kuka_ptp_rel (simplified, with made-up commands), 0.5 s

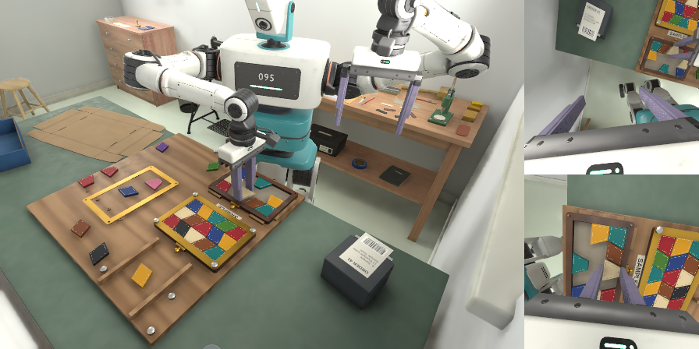R joints 103 10 -97 93 -77 85 14, 414 15 46, -1 0 -100, 92 -39 0, 38. L joints 142 62 -102 109 126 -114 53, 330 300 261, 0 0 -100, 0 -100 0, 128. Torso joints 346. Base. Camera 1022 230 602, -76 -21 -61, -28 96 2

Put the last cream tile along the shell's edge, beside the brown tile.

R: PTP_REL {A1 -0.28, A2 -0.21, A3 -0.51, A4 0.13, A5 -0.80, A6 -0.46, A7 0.31}
R: GRIP(48.2)
